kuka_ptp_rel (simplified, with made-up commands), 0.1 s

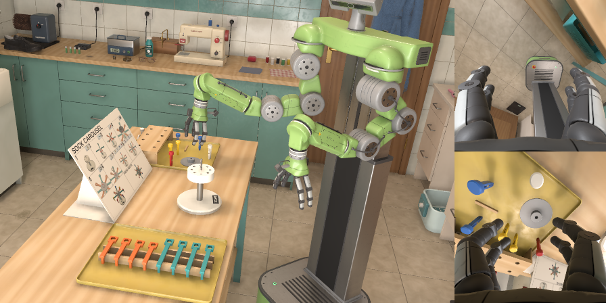R joints 32 -17 81 51 54 -135 -64, 467 -419 972, 15 -2 -99, 11 99 -1, 81, tips 18 -52 147, 18 45 147, -18 45 147, -18 -45 147. L joints -4 -49 97 69 69 -158 163, 391 177 988, -1 0 -100, 0 -100 0, 126, tips 18 74 147, 18 -74 147, -18 -74 147, -18 74 147. Torso joints 748. Base. Camera 1369 1246 1809, -49 -76 -43, -85 52 7

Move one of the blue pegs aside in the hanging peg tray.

R: PTP_REL {A1 3.76, A2 -0.96, A3 -1.10, A4 2.28, A5 -0.09, A6 1.87, A7 -3.68}
R: GRIP(63.8)
R: SET_thumb({thumb_x 0.0, thumb_y 3.3, thumb_z 0.0})
R: SET_index({index_x 0.0, index_y -3.3, index_z 0.0})
R: SET_middle({middle_x 0.0, middle_y -3.3, middle_z 0.0})
R: SET_ring({ring_x 0.0, ring_y 3.3, ring_z 0.0})
L: PTP_REL {A1 0.02, A2 0.29, A3 -0.01, A4 -0.29, A5 -0.04, A6 0.05, A7 -0.06}
